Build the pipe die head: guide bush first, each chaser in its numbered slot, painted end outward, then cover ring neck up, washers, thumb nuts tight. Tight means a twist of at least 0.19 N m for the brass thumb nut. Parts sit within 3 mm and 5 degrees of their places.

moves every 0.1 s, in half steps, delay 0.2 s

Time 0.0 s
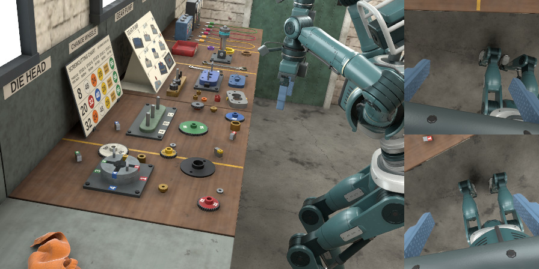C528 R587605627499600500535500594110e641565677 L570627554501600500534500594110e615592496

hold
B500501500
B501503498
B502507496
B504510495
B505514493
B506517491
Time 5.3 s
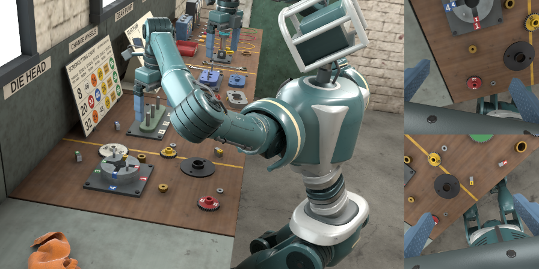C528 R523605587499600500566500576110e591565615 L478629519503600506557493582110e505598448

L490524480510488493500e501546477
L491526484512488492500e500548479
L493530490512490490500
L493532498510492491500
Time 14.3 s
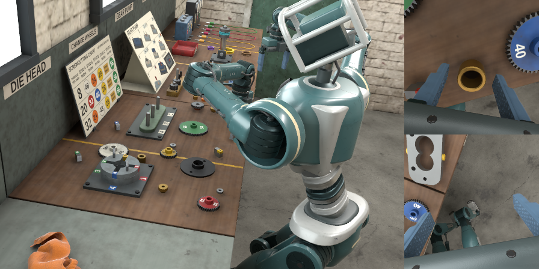C528 R583649688500600500589500546110e651607659 L546687630500600500565500576055e507621567

L500500500500500500460
L500500500500500500490
L500500500500500500490
L500500500500500500490
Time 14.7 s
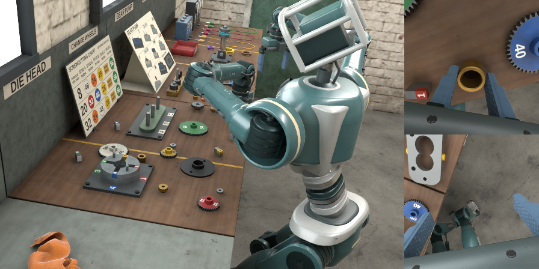C528 R583649688500600500589500546110e651607659 L546687630500600500565500576037e507621567

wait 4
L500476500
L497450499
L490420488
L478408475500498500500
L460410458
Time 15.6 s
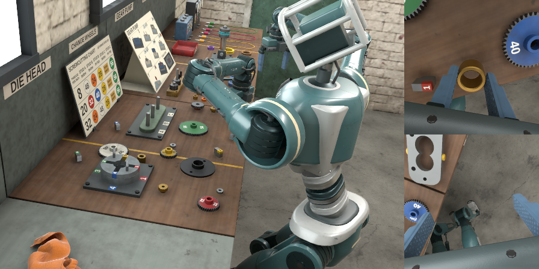C528 R583649688500600500589500546110e651607659 L545678629500600500565500576037e506616566

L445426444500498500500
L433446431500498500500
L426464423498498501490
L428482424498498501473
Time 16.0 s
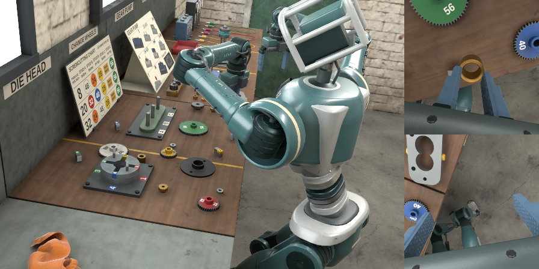C528 R583649688500600500589500546110e651607659 L534662618500600501564499577027e496608554

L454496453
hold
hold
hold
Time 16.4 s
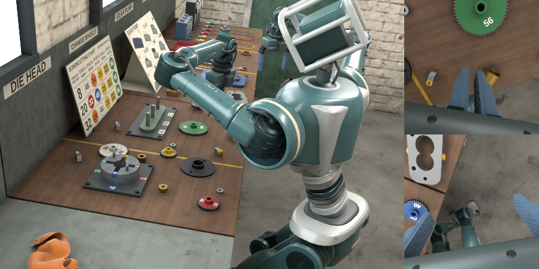C528 R583649688500600500589500546110e651607659 L524660608500600501563499578000e488607543

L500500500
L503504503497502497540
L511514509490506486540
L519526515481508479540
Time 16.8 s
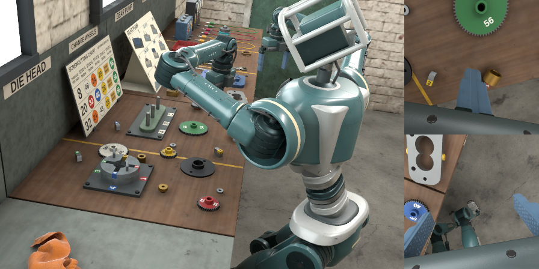C528 R583649688500600500589500546110e651607659 L524660608500600500563500578000e488607543

L522530518478508475540
L524530518475510474540
L524528518475510474532
L522528518476510476500
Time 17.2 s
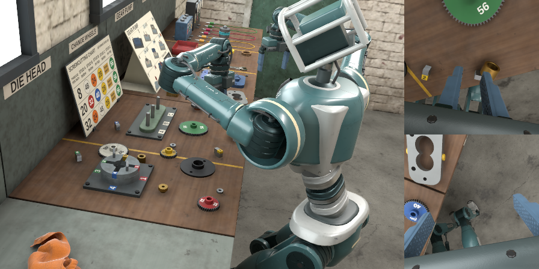C528 R583649688500600500589500546110e651607659 L528665611515598486567500574030e490613549

L520528519476510478500
L520530519476510478500
L522530518475510479500
L522530518475510479500
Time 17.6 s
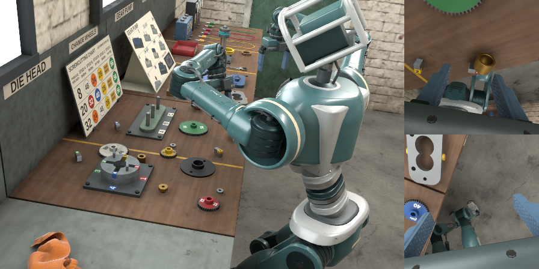C528 R583649688500600500589500546110e651607659 L533672616532588466574500568058e499624562

Re500500500 L524532516473510479500e582532556
Re502500499 L517524514478506484500e584512549
L509510510489502491500e553500528
hold
